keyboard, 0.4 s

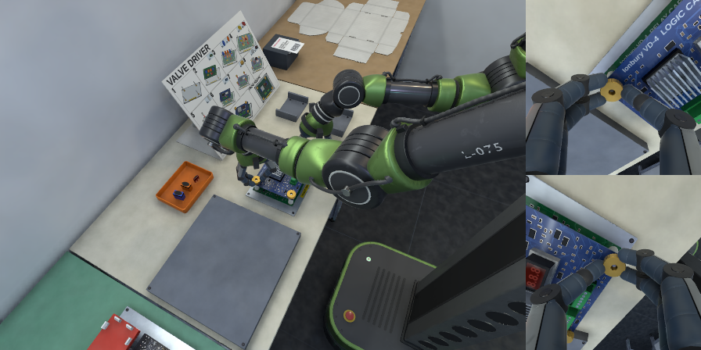R 118 719 595, 2 100 0, 99 -2 14, 13, tips 0 -17 145, 12 13 146, -12 13 146. L -51 719 505, 0 100 1, 99 0 16, 14, tips 0 16 145, 12 -15 146, -12 -14 145. Base. Camera 766, -4 81 58, 100 5 0

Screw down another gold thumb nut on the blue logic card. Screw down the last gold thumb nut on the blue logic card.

R> w1 e1 x13 L> r1 e1 x13
